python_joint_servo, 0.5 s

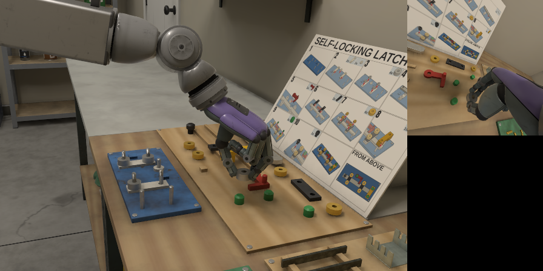R joints -52 79 160 -16 -44 26, 523 572 76, 1 0 -100, 83 56 1, 18, tips 15 31 122, 24 64 123, 7 64 123, -8 28 65, -17 31 57. Torso joints 705. Base. Camera 907 59 376, -64 68 -35, 72 69 3
arm.servo_j([-0.907, 1.380, 0.160, -0.274, -0.770, 0.455])
arm.gripper.move(0.018)
arm.move_thumb(0.015, 0.031, 0.122)
arm.move_index(0.024, 0.064, 0.123)
arm.move_middle(0.007, 0.064, 0.123)
arm.move_ring(-0.008, 0.028, 0.065)
arm.move_little(-0.017, 0.031, 0.057)
torso.move(0.705)
base.move(0.000, 0.000, 0.000)

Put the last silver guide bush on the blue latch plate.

arm.servo_j([-1.037, 1.343, 0.065, -0.378, -0.781, 0.640])
arm.gripper.move(0.003)
arm.move_thumb(0.016, 0.043, 0.118)
arm.move_index(0.023, 0.058, 0.122)
arm.move_middle(0.006, 0.059, 0.121)
arm.move_ring(-0.008, 0.028, 0.063)
arm.move_little(-0.016, 0.031, 0.057)
